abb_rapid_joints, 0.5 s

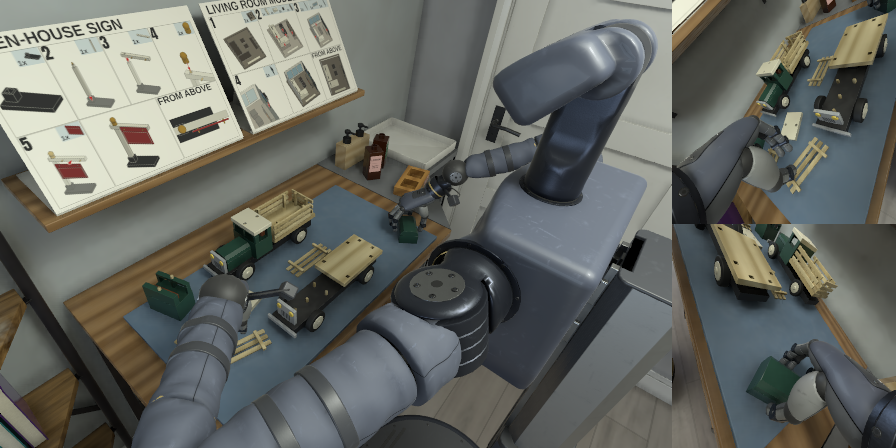R joints 21 82 -54 112 78 -27 -14, 416 -341 45, 0 0 -100, 78 63 0, 62, tips 15 9 125, 24 86 125, 6 86 125, -10 40 65, -21 39 59. L joints 72 82 -91 127 66 -41 18, 431 270 149, 0 0 -100, -82 57 0, 19, tips 15 -30 124, 23 -63 125, 6 -64 125, -10 -40 66, -21 -40 59. Torso joints 797. Base. Camera -21 541 820, 49 -60 -63, -75 -66 5
T_ROB_R: MoveAbsJ [20.9,82.3,-54.0,112.4,78.1,-26.5,-13.7], vmax, fine, tool0;
T_ROB_R: g_MoveTo 61.6;
T_ROB_R: Set_thumb [15.1,9.3,124.7];
T_ROB_R: Set_index [23.5,86.0,125.5];
T_ROB_R: Set_middle [6.1,85.9,125.4];
T_ROB_R: Set_ring [-9.7,40.0,65.2];
T_ROB_R: Set_little [-21.1,39.3,59.1];
T_ROB_L: MoveAbsJ [72.3,81.7,-90.6,127.2,65.7,-41.4,17.9], vmax, fine, tool0;
T_ROB_L: g_MoveTo 18.8;
T_ROB_L: Set_thumb [15.2,-29.7,124.2];
T_ROB_L: Set_index [23.3,-63.3,125.5];
T_ROB_L: Set_middle [6.3,-63.8,125.4];
T_ROB_L: Set_ring [-9.7,-39.8,66.0];
T_ROB_L: Set_little [-21.4,-39.5,59.2];
Set_torso [797.5];
Set_base [0.0,0.0,0.0];

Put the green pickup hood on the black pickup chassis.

T_ROB_R: g_MoveTo 38.8;
T_ROB_R: Set_thumb [15.5,18.2,124.3];
T_ROB_R: Set_index [23.5,77.6,125.5];
T_ROB_R: Set_middle [6.1,77.3,125.0];
T_ROB_R: Set_ring [-9.7,40.1,65.5];
T_ROB_R: Set_little [-20.8,39.3,59.0];
T_ROB_L: g_MoveTo 18.7;
T_ROB_L: Set_thumb [15.2,-29.9,124.2];
T_ROB_L: Set_index [23.1,-63.3,125.5];
T_ROB_L: Set_middle [6.3,-64.1,125.4];
T_ROB_L: Set_ring [-9.7,-39.7,66.0];
T_ROB_L: Set_little [-21.2,-39.5,59.3];
Set_base [0.1,0.0,0.0];
